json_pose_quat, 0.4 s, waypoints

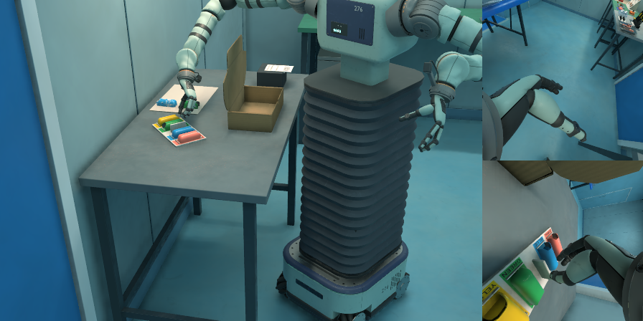R 465 -418 72, 49 -11 -86, 22 98 0, 22, tips 13 22 104, 18 57 106, 3 56 105. L 358 423 237, 59 -52 -61, -31 -85 43, 81, tips 13 10 103, 18 -89 104, 3 -89 105. Base. Camera 1573 1087 876, -60 -65 -47, -73 69 -2
{"right": {"position": [0.465, -0.418, 0.072], "rotation": [0.260, 0.107, 0.959, -0.030], "gripper": 0.022, "thumb": [0.013, 0.022, 0.104], "index": [0.018, 0.057, 0.106], "middle": [0.003, 0.056, 0.105]}, "left": {"position": [0.358, 0.423, 0.237], "rotation": [0.265, 0.895, -0.071, 0.351], "gripper": 0.081, "thumb": [0.013, 0.010, 0.103], "index": [0.018, -0.089, 0.104], "middle": [0.003, -0.089, 0.105]}, "base": [0.000, 0.000, 0.000]}

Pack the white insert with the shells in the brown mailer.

{"right": {"position": [0.488, -0.420, 0.033], "rotation": [0.258, 0.106, 0.960, -0.028], "index": [0.018, 0.057, 0.105]}}
